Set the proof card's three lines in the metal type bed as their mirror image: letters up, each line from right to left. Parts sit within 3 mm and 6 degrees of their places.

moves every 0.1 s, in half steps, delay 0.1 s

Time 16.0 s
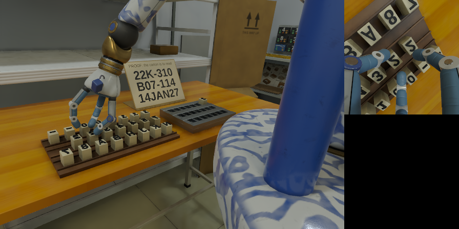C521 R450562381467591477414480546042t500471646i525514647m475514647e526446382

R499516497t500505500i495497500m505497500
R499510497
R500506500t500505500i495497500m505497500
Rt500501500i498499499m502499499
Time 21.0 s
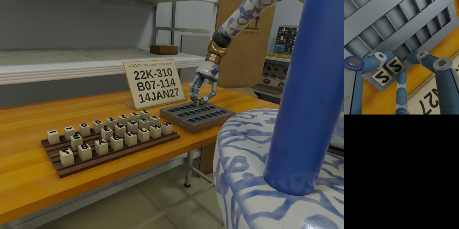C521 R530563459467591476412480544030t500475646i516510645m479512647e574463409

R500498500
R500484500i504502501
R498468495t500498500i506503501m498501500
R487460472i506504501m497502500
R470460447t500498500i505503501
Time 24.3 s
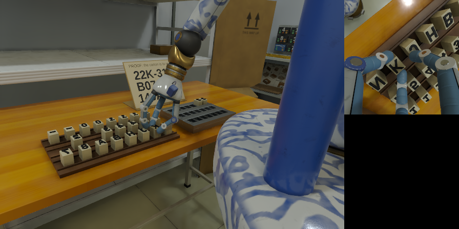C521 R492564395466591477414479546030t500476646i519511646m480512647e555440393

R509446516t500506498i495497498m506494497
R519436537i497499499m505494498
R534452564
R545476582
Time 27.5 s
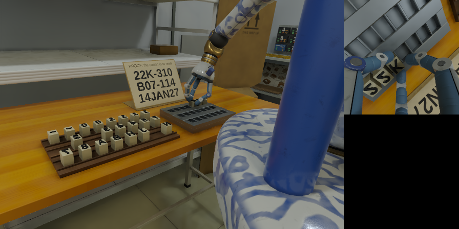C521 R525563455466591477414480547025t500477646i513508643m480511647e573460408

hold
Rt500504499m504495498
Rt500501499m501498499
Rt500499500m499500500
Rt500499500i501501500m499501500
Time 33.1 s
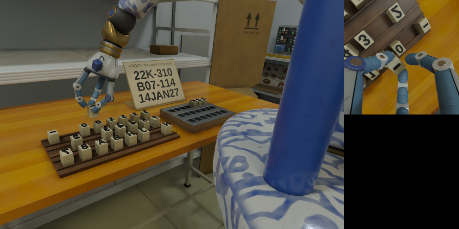C521 R451552400466591477414479546024t500477646i513508644m482513646e534446388

R588500568m505492497
R588500568
R588500568
R587500566499498497500
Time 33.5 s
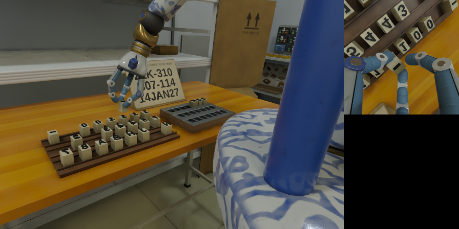C521 R467552412466591477414479546024t500477646i513508644m482512646e543445393

R587500566
R587500566
R588500568
R588500568e543508516
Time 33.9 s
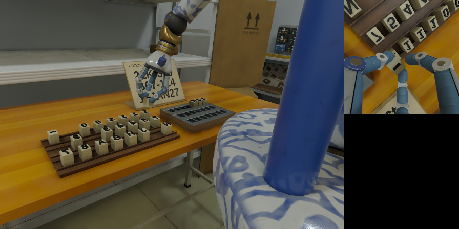C521 R488552428467591476413480545024t500477646i513508644m482512646e557446398

R587500566500498500500m504491497
R587500566
R585500565
R577502558
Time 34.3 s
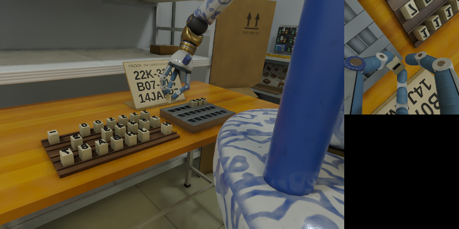C521 R507552441466591476413480544024t500477646i513508644m481511647e566449402

R563504548
R542506532
R523506519
R510506508
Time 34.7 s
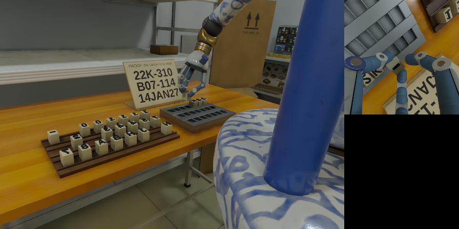C521 R518552450467591476413480544024t500477646i513508644m481511647e570452404

R505504504
hold
hold
hold
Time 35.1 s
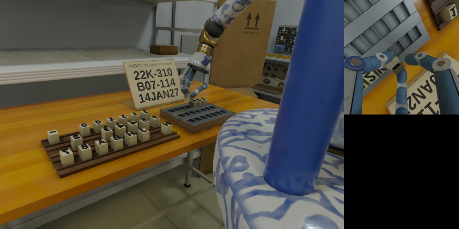C521 R519553451467591476413480544024t500477646i513508644m481511647e571453405

R500518500
R500536500
R500540500
R500532500
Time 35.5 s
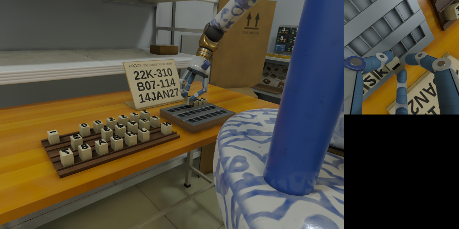C521 R519559451467591476413480544024t500477646i513508644m481511647e571456406

R500522500
R500516500
hold
R500502500
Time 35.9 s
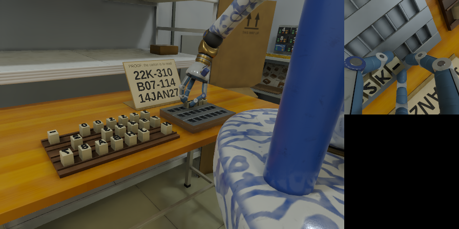C521 R519563451467591476413480544024t500477646i513508644m481511647e570459407

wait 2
Rt500503499m503496498
Rt500501500m501500500
Rt500499500i501501500m499500500
Rt500498500i502501500m498501500
Rt500498500i503502500m498501500
Rt500498500m498500500
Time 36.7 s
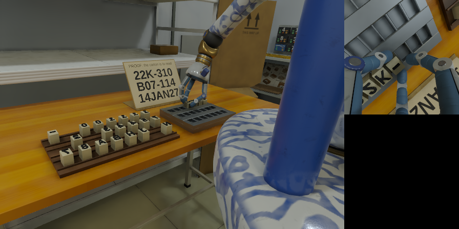C521 R519563451467591476413480544028t500475647i514508644m480513647e570458407

hold
Ri503502501m498500500
R500490500t500501500i505502502
R500476500t500501500i505503502
R488462485t500498500i507504502m497502500
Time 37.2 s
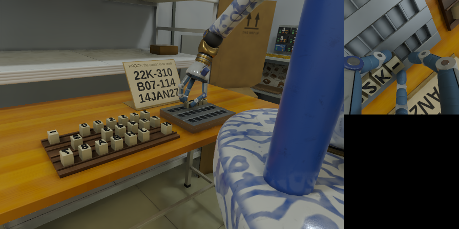C521 R519561451467591476413480544034t500474647i520511645m477513647e570457407

R467458462
R445466442
R433482431
R429496425500500500500
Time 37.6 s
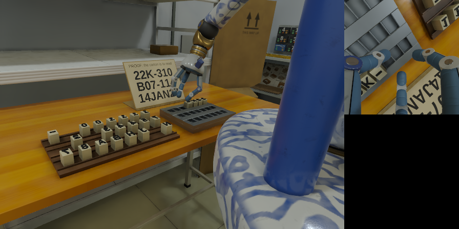C521 R509554441467591477413480544041t500471647i524514646m475515647e567449402

R428500423
R427500420
R426498422500502500500
R428498423
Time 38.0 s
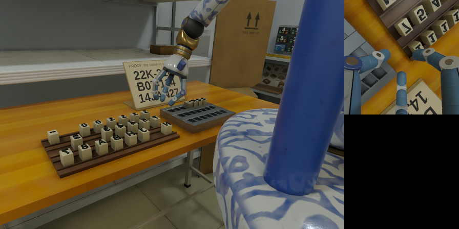C521 R496554427467591477413480545042t500471647i525514646m475515647e561445398

R428498423
R428500423
R428500423
R428500423
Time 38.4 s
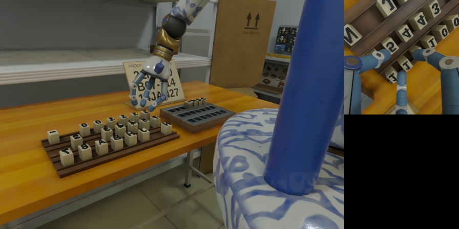C521 R481554411467592477413480545042t500471647i525514646m475515647e552441393

R429500421
R429502425499502502500
R434508429
R448514443
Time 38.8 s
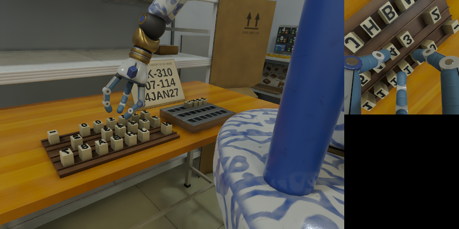C521 R465555395466591477414479546042t500471647i525514646m475515647e541440388

R468518465500500500500
R485516484
hold
hold
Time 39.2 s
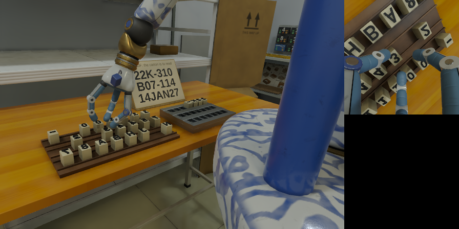C521 R459558388467591477414480546042t500471647i525514646m475515647e534442385

hold
hold
R495514496
R492526493
R494530494
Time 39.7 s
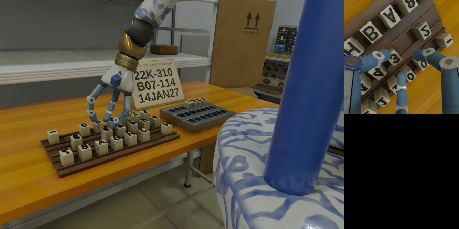C521 R459560388466591477414479546042t500471647i525514646m475515647e532444386

R499522497t500503500i498499500m503498500
R501514498t500505500i496498500m505497500
R498508499t500505500
Rt500504500i496498500m504497500
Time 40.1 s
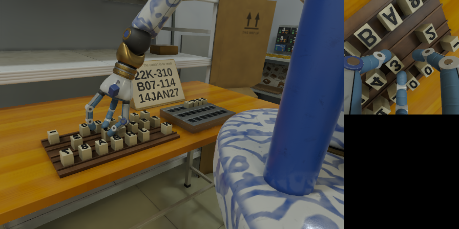C521 R458564387466591477414479546035t500475647i522513646m478513647e531447387

R500498500i499499500m503499499
R503484499t500504498i495497498m506496497
R504466501t500506497i494496497m508495496
R515446516t500507497i494496497m508494496
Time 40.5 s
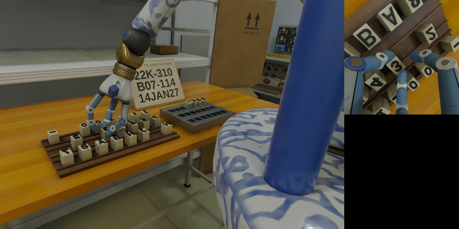C521 R458563387466591477414479546031t500477647i520512646m480513647e531446386

R530436534m506494497
R550452554i498499500m505493498
R565478568
R572494577
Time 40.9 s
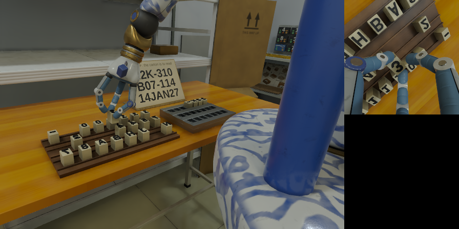C521 R464552394466591478414479546025t500478646i514508643m482513646e539439385

R571498579
R571500579m505492497
R573500580500498500500
R574500578
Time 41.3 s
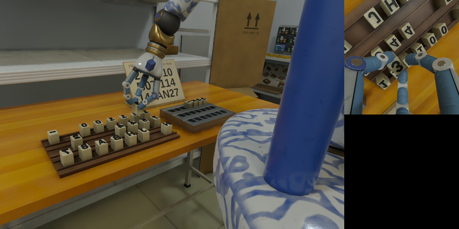C521 R481552412466591477414479546024t500478646i514508644m481513646e553440393

R574500578
R572500577
R571500579
R572500577
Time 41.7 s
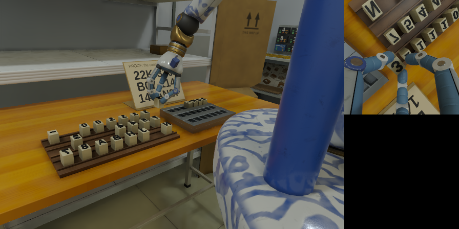C521 R494552426466591477413479545024t500478646i514508644m481513646e560443397

R570502577
R563504567
R550504554m505491497
R533506533501498498500
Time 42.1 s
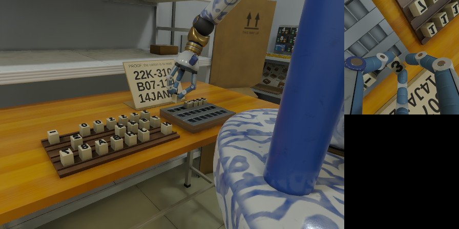C521 R509552441466591477413479545024t500478646i514508644m481513646e567448401

R518506519
R507506509
hold
R500500500
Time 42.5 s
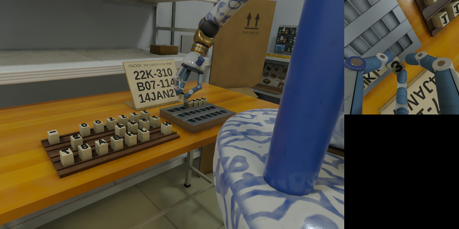C521 R514553447467591476413480544025t500478646i514508644m480512647e569451403

R500500500
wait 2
R502518501
R504536501500498500500
R502540501
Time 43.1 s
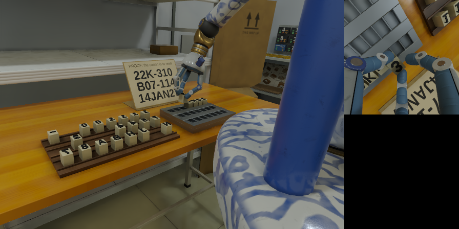C521 R514556447467591477413480544025t500478646i514508644m480512647e569453405

R501530498
R501522498
R500516500
R500508500
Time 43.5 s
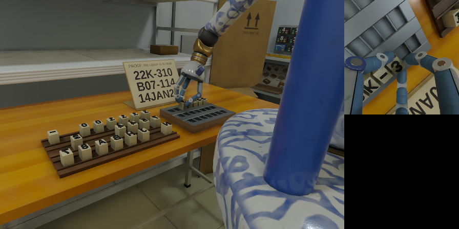C521 R514562447467591476412480544025t500478646i514508644m480512647e568456406

hold
hold
R500500500t500503499m503496498
Rt500500499m501500500
Rt500499500i501501500m499500500
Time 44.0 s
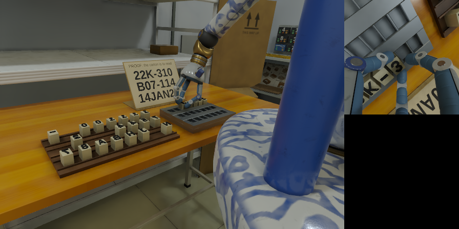C521 R514563447467591476412480544025t500477646i514508644m480513647e568457406

Rt500498500i502501500m498500500
Rt500498500i503502500m498501500
Rm498501500
hold
Ri504502501m499500500
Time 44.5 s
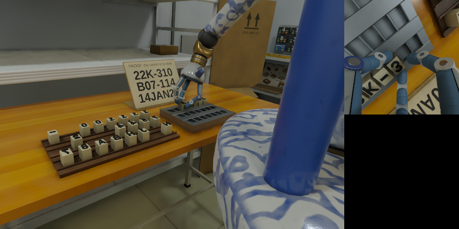C521 R514563447467591476412480544031t500475646i516510644m478514647e568457406

R500492500i505503502
R500478500t500499501i505503502
R488464491t500497501i506503502m497501500
R466456477
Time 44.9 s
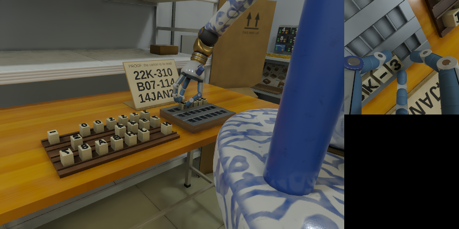C521 R514560447467591476412480544035t500474646i521512646m477514647e569455406

R442464462t500498500
R424482451500502500500i502501500
R417496447
R416500444499502502500
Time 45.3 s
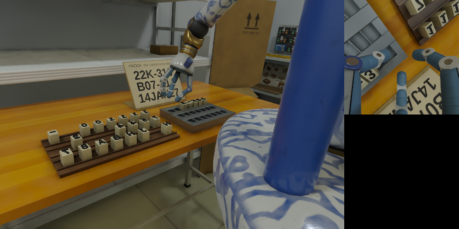C521 R499554437467592477413480545042t500471647i525514646m475515647e561449401

R419502447499502502500
R427508450
R442514462500502500500
R464518476
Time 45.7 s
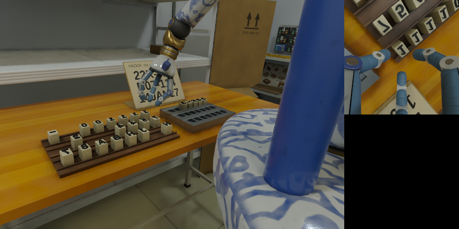C521 R485556428467591477413480545042t500471647i525514646m475515647e554448399

R484514490
R495508496
hold
hold
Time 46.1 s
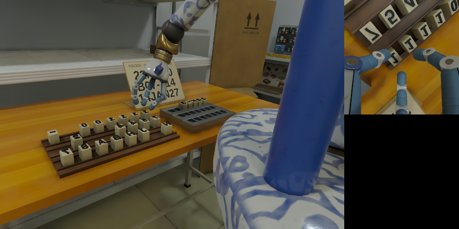C521 R482558426466591477414480546042t500471647i525514646m475515647e551450399

hold
R497514497
R494528494
R496530494
R497520497t500503500i498499500m503498500
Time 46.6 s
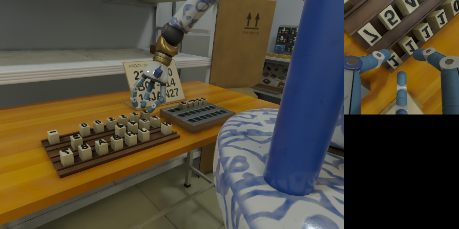C521 R481561425466591477414480546042t500471647i525514646m475515647e550452400

R499514497t500505500i496498500m505497500
R498508499t500505500
R500504500t500504500i496498500m504497500
R500498500t500501500i499500500m502499499
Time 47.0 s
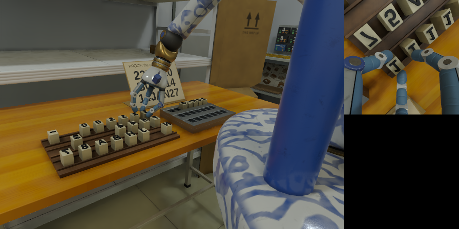C521 R480564425466591477414480546034t500476647i522513646m478513647e549454401

R500486500t500504498i496498498m506496497
R502468501t500506497i494496497m508495496
R516446508m507495497
R532436518t500506498i496497499m506494497
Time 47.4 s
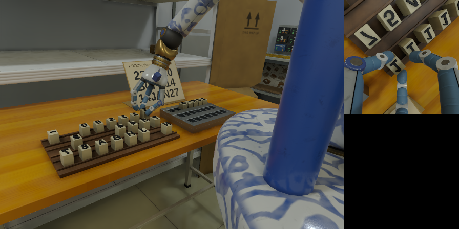C521 R480562425466591477414480546029t500477646i518511645m481513646e550452400

R555450535500498500500
R574474548i499500500m505493498
R584492556
R583500553500498500500
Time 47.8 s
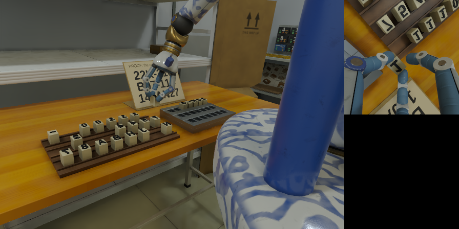C521 R493552433466591477413479545025t500478646i515508644m481513646e560447399

R571504545
R555506535500498500500
R537506522m505492497
R521506514
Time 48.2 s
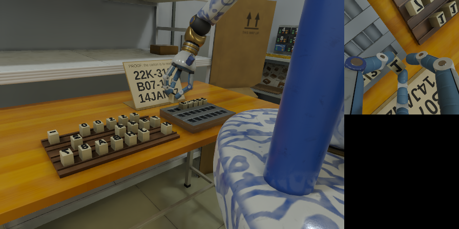C521 R506552441466591477413479544025t500478646i514508644m481513646e566448401

R509504505
R504504501
hold
hold
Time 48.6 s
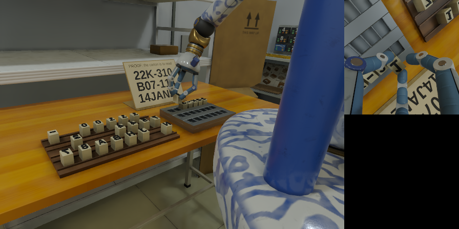C521 R509553442467591477413479544025t500478646i514508644m481512646e567449402

hold
R500518500500502500500
R502536501500504500500
R502540501
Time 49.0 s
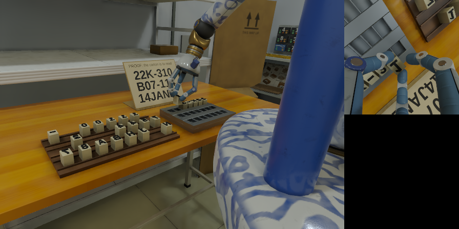C521 R509556442466591477413479545025t500478646i514508644m481512646e567450403

R500530500m505491497
R501522498
R500516500
hold
